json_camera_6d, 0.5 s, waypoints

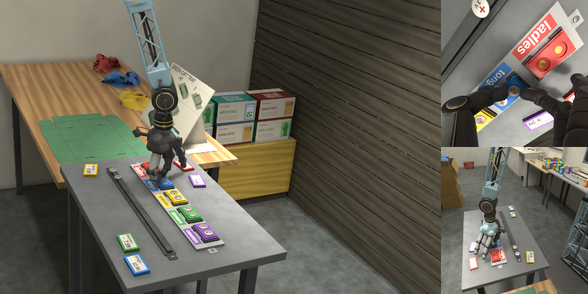R -193 96 1809, -8 90 42, 35 -37 86, 19, tips 0 -23 158, 30 110 168, 0 19 161, -30 110 168. Camera 846, 10 -91 -39
{"arm": {"position": [-0.193, 0.096, 1.809], "rotation": [-0.933, -0.216, 0.288, 0.351, -0.372, 0.859], "gripper": 0.019, "thumb": [0.000, -0.023, 0.158], "index": [0.030, 0.110, 0.168], "middle": [0.000, 0.019, 0.161], "ring": [-0.030, 0.110, 0.168]}}

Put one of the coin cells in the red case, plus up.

{"arm": {"position": [-0.245, 0.077, 1.799], "rotation": [-0.967, -0.181, 0.179, 0.238, -0.393, 0.888], "gripper": 0.026, "thumb": [0.000, -0.025, 0.158], "index": [0.030, 0.122, 0.159], "middle": [0.000, 0.023, 0.161], "ring": [-0.030, 0.123, 0.159]}}
